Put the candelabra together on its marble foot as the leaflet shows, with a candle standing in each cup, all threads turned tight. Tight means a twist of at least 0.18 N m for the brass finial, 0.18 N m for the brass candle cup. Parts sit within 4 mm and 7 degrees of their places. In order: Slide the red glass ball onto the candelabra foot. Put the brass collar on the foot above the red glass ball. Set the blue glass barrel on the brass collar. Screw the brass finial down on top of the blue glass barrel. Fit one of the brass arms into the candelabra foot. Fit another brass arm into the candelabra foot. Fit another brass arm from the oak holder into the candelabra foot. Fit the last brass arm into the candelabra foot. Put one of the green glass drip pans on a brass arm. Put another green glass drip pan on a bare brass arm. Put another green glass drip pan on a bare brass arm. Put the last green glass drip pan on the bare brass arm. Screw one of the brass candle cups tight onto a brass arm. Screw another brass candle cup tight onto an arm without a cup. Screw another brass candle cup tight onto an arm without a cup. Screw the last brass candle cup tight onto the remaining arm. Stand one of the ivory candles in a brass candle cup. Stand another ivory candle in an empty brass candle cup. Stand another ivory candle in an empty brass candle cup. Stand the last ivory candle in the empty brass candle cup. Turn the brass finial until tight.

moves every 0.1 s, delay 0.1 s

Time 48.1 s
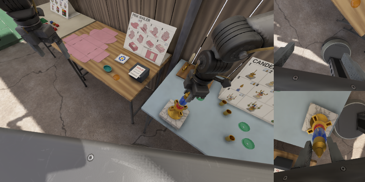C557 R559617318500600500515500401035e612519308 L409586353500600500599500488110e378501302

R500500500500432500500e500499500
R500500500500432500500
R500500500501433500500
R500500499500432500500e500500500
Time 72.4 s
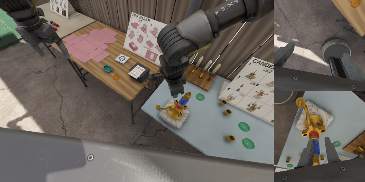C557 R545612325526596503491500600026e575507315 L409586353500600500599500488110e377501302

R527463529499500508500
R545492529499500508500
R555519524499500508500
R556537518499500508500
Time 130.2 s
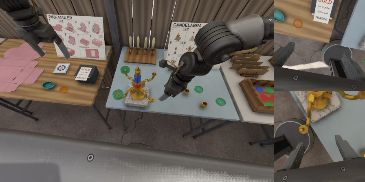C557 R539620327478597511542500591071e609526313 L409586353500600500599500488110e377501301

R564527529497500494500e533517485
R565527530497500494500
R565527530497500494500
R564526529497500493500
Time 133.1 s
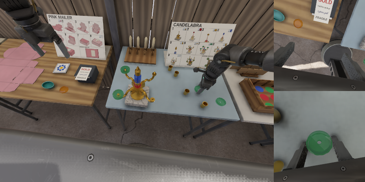C557 R606661358500600500542500591055e621556309 L409586353500600500599500488110e378501301

hold
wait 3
R497487498
R492473496
R479458490500499500500
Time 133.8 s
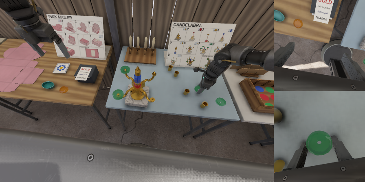C557 R605657357500600500542500591055e622553308 L409586353500600500599500488110e377501301

R467453482500498500500
R455454476
R449461473499498500500
R445468471
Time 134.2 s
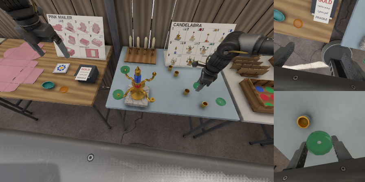C557 R590640349500600501540499592055e624542307 L409586353500600500599500488110e378501302

R443472470499498500500e482481510
R442475469e478480512
R441475469
R441476469499498500500
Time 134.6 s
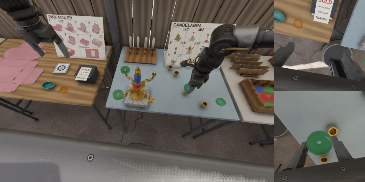C557 R569630338501600501539499592055e616535311 L409586353500600500599500488110e378501302

R440475469
R441476469499498500500
R442476469
R443476469500498501500e452478512
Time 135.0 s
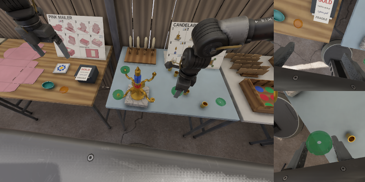C557 R546621326501600500537499593055e601528317 L409586353500600500599500488110e378501301

R447478471
R457482477
R469487483499499500500
R484493492
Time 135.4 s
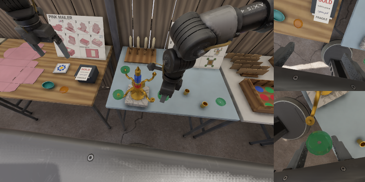C557 R529614317501600501535499594055e586521320 L409586353500600500599500488110e378501302

hold
R500500500
hold
hold
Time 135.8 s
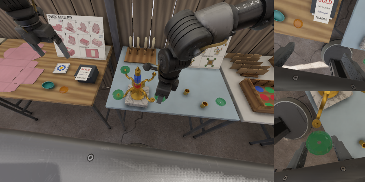C557 R528613316500600500535500594055e584521320 L409586353500600500599500488110e377501301

R492503503501500502500
R485507505502500504500
R482512506502500505500
R485514506502500505500
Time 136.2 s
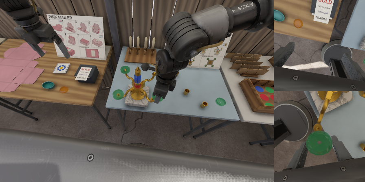C557 R523615318497600502535500594055e582524321 L409586353500600500599500488110e378501301

R490515504
R494514502
R497513500
R499511500
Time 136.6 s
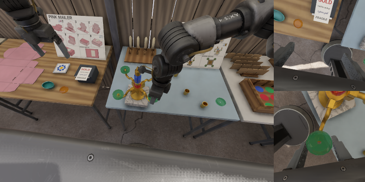C557 R520621319494600503535500594055e580529323 L409586353500600500599500488110e378501301

R500511500
R501511500
R501509500
hold
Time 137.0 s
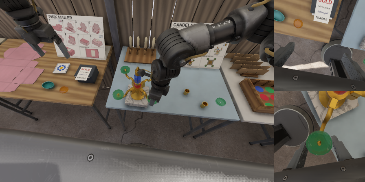C557 R520625319494600503535500594055e580532324 L409586353500600500599500488110e378501301

hold
hold
hold
R500501500500500500512
hold
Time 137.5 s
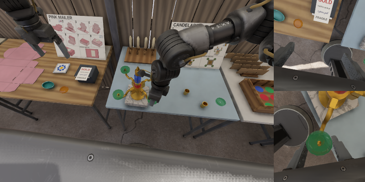C557 R520625319494600503535499594059e580532324 L409586353500600500599500488110e378501302

hold
hold
R500496500
R500488500
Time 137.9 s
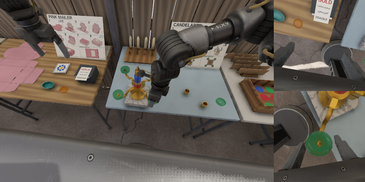C557 R520625319494600503535499594067e580532324 L409586353500600500599500488110e378501301

R506477501
R516467502499501500500
R534470504499501499504
R553483506e551485481
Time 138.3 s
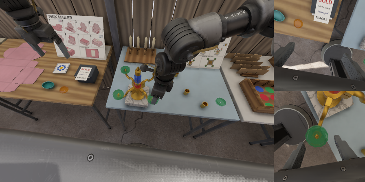C557 R526614320494600502535500594069e587524321 L409586353500600500599500488110e378501301

R566501508500501499500e560498479
R570513509499502499500
R569520509
R568523508499502498500
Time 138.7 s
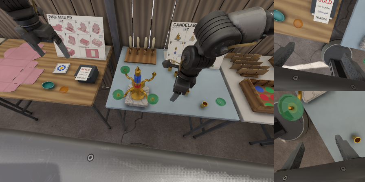C557 R551617323495600502537500593071e610527312 L409586353500600500599500488110e377501301

R568524508
R567524508
R567524509500501499500e543517468
R566524508500502499500
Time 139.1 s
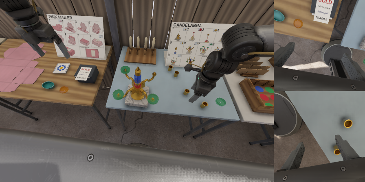C557 R577627326497600501538500592071e629535301 L409586353500600500599500488110e377501301

R566524509500502498500
R567524508
R567524508500501498500
R568524508e520512475
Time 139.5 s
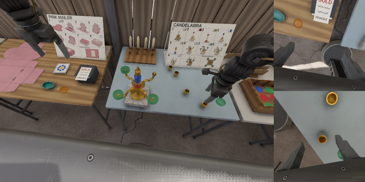C557 R602636330498600501540500592071e641542289 L409586353500600500599500488110e378501301

R566524508500502499500
R565523509
R556520507500501499500
R542515506500501499500
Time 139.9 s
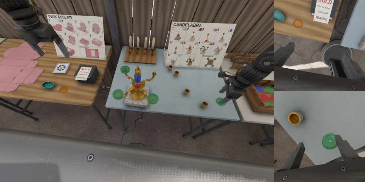C557 R627644333499600500542500591071e646546282 L409586353500600500599500488110e377501301

R526509504
R512504502500500499500
hold
hold
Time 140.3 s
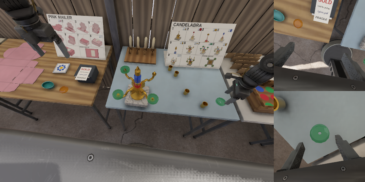C557 R634647333500600500542500591071e647547282 L409586353500600500599500488110e378501301

hold
hold
hold
R500511501
R500522501
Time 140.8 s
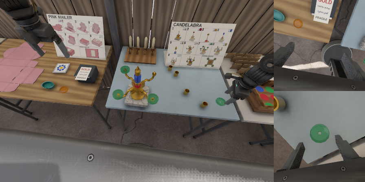C557 R634648334500600500542500591071e646548282 L409586353500600500599500488110e378501301

R500530501
R500529501
R500523500
R500515500501500500460
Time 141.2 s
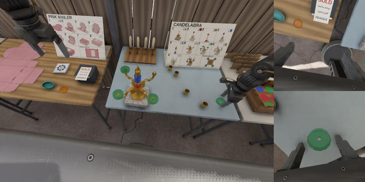C557 R634659334500600499542501591071e645554285 L409586353500600500599500488110e377501301

R500507500501500500460
R500503500500500500460
hold
R500500500500500500460
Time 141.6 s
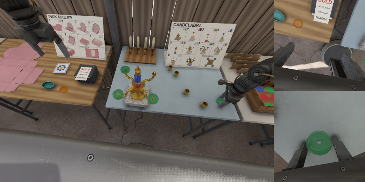C557 R634661334500600500542500591055e644555286 L409586353500600500599500488110e378501301

R500500500500500500490
R500500500500500500490
R500500500500500500490
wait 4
R493489501
R484477504
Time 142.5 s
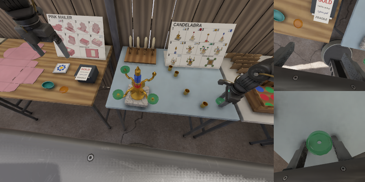C557 R633660334500600500542500591055e644555285 L409586353500600500599500488110e377501301

R468467508
R454466511e487480517
R443467514e480480525
R440470515
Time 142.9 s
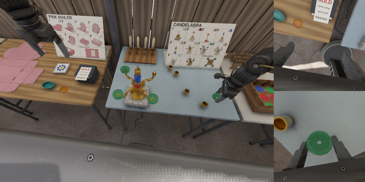C557 R618647338500600501542499591055e641547290 L409586353500600500599500488110e378501302

R439473515
R438473516
R439475515
R438474516
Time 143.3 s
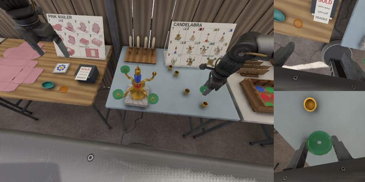C557 R594637344500600500542500591055e630542302 L409585353500600500599500488110e378501301

R438475515
R438475516e457483529
R439476515e452476527
R439475516e449473524
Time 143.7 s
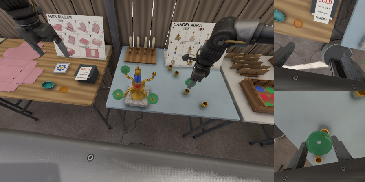C557 R571628350500600500542500591055e613536313 L409586353500600500599500488110e378501301

R439475515e447478521
R438474516
R440475515
R444477514e446480510
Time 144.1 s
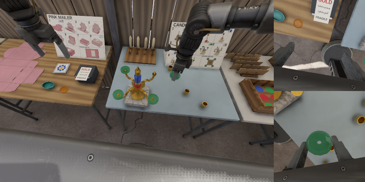C557 R547618356500600500542500591055e593529320 L409586353500600500599500488110e378501301

R455482510e455481505
R468487508e467486502
R483493504
hold
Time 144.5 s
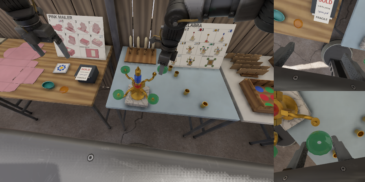C557 R534613359500600500542500591055e579523322 L409586353500600500599500488110e378501302

hold
hold
hold
hold
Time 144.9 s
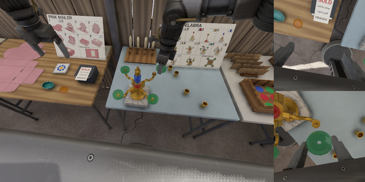C557 R533613359500600500542500591055e578523322 L409586353500600500599500488110e377501301

R493503503
R486507506
R482512507
R484514507
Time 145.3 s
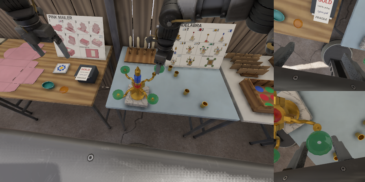C557 R529615361500600500542500591055e574525323 L409586353500600500599500488110e377501301

R489515505
R494514502
R499512500
R500511500
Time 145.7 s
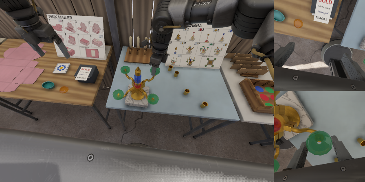C557 R526621362500600500542500591055e570529324 L409586353500600500599500488110e378501301

R500511500
R499511500
R499508500
hold
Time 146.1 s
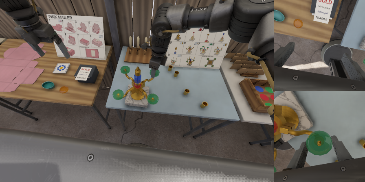C557 R526625362500600500542500591055e570532325 L409586353500600500599500488110e378501301

hold
R501501499500500500512
hold
hold
R500500500
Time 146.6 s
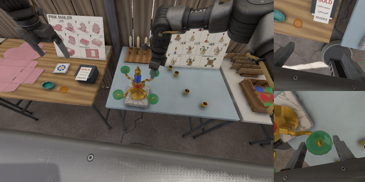C557 R526625362500600500542500591067e570532325 L409586353500600500599500488110e378501301

R500498500
R500492500
R502484500
R511474497500498500500
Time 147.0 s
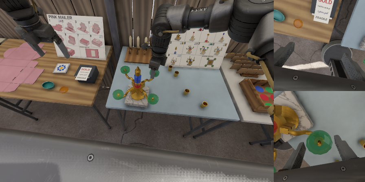C557 R526622362500600500542500591067e570530324 L409586353500600500599500488110e378501301

R525472494500496500478
R543487490500494500500
R557510488500493500500
R563529487500492500500
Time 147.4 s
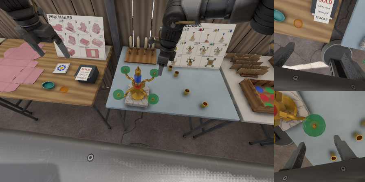C557 R540617359500600501536499593051e585526322 L409586353500600500599500488110e378501302

R562536487500492500500
R559540486499492500500
R558539487500492500500
R556538487500493500500
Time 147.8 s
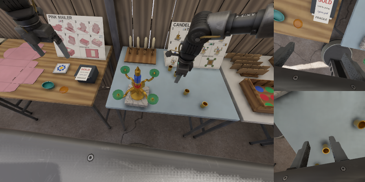C557 R563632354500600500525500597045e603533317 L409586353500600500599500488110e378501301

R553536488500493500500e535518486
R543530490500494500500
R530521493500496499500
R516511497500498499500e511511495
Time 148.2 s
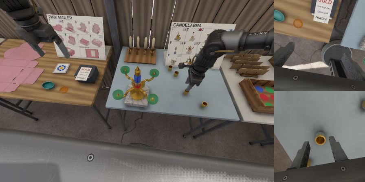C557 R580644350500600500518500598045e614539313 L409586353500600500599500488110e377501301

hold
R500500500
hold
hold
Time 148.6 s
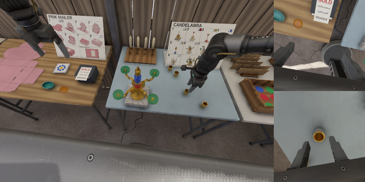C557 R581644350500600500517500599045e616541312 L409586353500600500599500488110e378501301

hold
R500511500
R500522500
R501530499
R500529500
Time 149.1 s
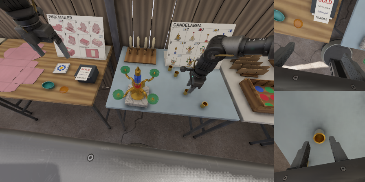C557 R582650350501600500517500599045e615546313 L409586353500600500599500488110e378501302

R500523500
R500515500500500500460
R500507500500500500460
R500503500500500500460
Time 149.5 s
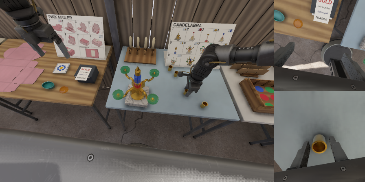C557 R582658350501600500517500599045e614551314 L409586353500600500599500488110e378501301

R500500500500500500460
R500500500500500500471
hold
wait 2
R491492496500493500500
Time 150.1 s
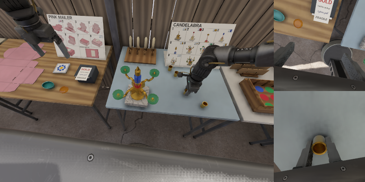C557 R582658350501600500517500599029e614551314 L409586353500600500599500488110e378501301

R481483492500485500500
R468471487500475500500
R460463483500469500500
R454458481500465500500
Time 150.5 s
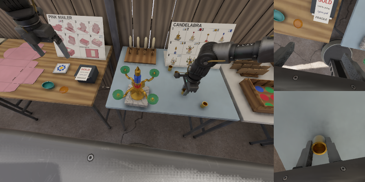C557 R571649346501600500489500599029e610543316 L409586353500600500599500488110e377501301

R454458480500464500500e473463507
R455459481499464500500
R454458481499463500500
R454459481499463500500
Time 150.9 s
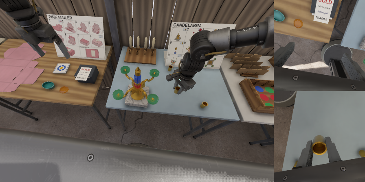C557 R554633338501600501444500583029e600529318 L409586353500600500599500488110e378501301

R454459480500464500500
R453459480500464500500
R453460480500464500500
R452464480499464500500
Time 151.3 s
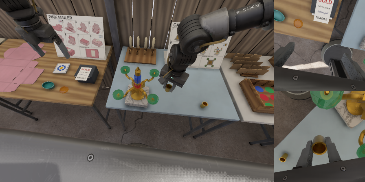C557 R536618331501600501412500547029e587516318 L409586353500600500599500488110e378501302

R455470481499467500500e462473495
R464484485499474500500e468483497
R475497490500481501500
R488504495
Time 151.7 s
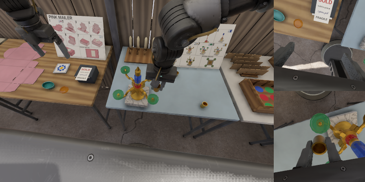C557 R522610325501600501401501512029e575509317 L409586353500600500599500488110e378501302

R496503498500496501500
hold
hold
hold
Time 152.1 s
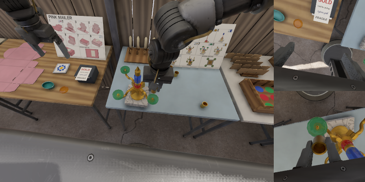C557 R520611324500600501400500509029e573510317 L409586353500600500599500488110e377501301

hold
R500507491
R499514484
R499518483
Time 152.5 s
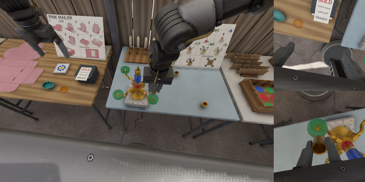C557 R520614321500600501400500509029e573511317 L409586353500600500599500488110e377501301

R499515491
R500513497
R500511499
R500508500
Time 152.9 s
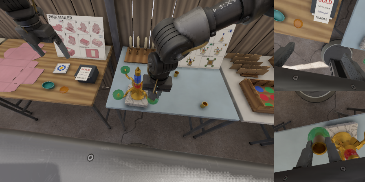C557 R520619319500600501400500509029e572515319 L409586353500600500599500488110e378501301

R500505500500504500500
R500502500500524500500
R500502501500547499500
R500502501500562499500e499505502
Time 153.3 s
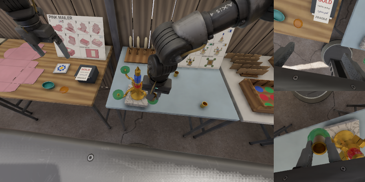C557 R520620319500600501406499535029e572517321 L409586353500600500599500488110e377501302

R500502501500566499500
R500502501500567500500
R500502501499566500500
R501502501499567500500e500506502
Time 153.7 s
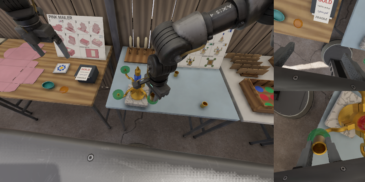C557 R520620319500600501466499594029e573519321 L409586353500600500599500488110e378501302

R501503501499567499500
R500502501499567499500
R500502501500566499500
R499502501500566500500
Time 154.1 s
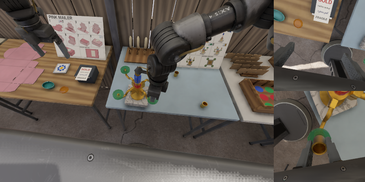C557 R520620319501600500550500587029e574522322 L409586353500600500599500488110e378501302

R500502502500567500500e502508502
R500502502500567500500
R500502502500567500500
R500502502500567499500
